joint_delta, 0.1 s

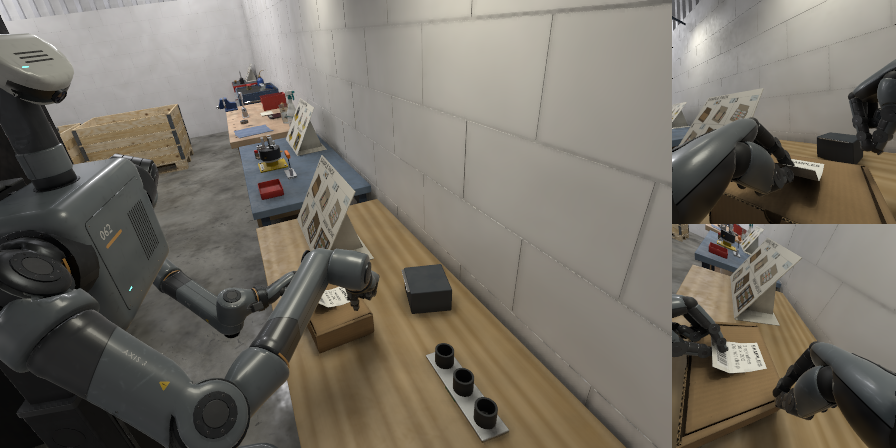R joints 43 29 -55 97 58 -58 6, 533 69 937, -15 9 -98, 51 86 0, 0, tips 15 41 123, 24 49 124, 6 44 69, -13 41 61. L joints -24 23 -42 107 -84 -62 140, 431 162 907, 77 -4 -63, -44 -75 -49, 0, tips 17 -42 123, 24 -53 124, 6 -44 65, -13 -42 58. Torso joints 748. Base. Camera 483 -630 1548, 4 88 -48, 99 -11 -13

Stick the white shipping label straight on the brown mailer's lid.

R499500500500500501500500t503506498i500495498m500500501r500500500 L501500498490496500510500t502496499i500504499m500500500r500499500 B500500500
